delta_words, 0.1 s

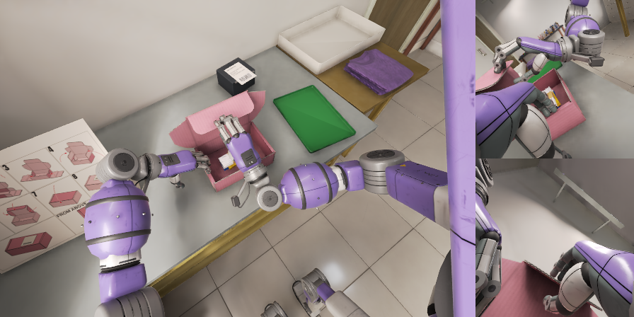R -72 479 364, -51 17 84, -10 -98 14, 34, tips 15 26 124, 22 74 125, 4 75 125, -13 72 122. L -161 573 265, 11 99 8, -85 14 -50, 73, tips 15 -3 124, 21 -90 126, 4 -91 125, -13 -91 122. Base. Camera 1453, -5 87 49, 100 6 0

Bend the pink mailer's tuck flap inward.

R right 11 up 29 near 19 tipnear 6 tipright 3 close 1t500501500i499497500m500498501r500499500 L left 1 down 11 near 1 tipnear 2 tipleft 1 close 1t500500500i500500500m499501502r500500500 B500500500
